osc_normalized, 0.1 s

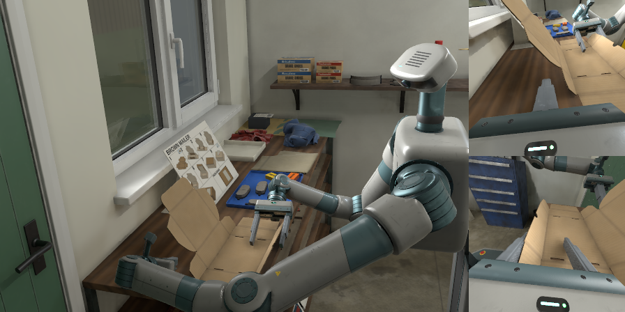R 512 -74 20, -2 92 -40, 100 1 -4, 90. L 744 155 57, 2 -89 -45, -100 -2 0, 0. Base. Camera 164 1217 821, 31 -89 -34, -95 -31 -6

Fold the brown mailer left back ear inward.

[0.000, 0.000, 0.000, 0.000, 0.000, 0.000, -0.41, 0.004, 0.002, -0.004, 0.000, 0.000, 0.000, 1.00, 0.000, 0.000, 0.000]
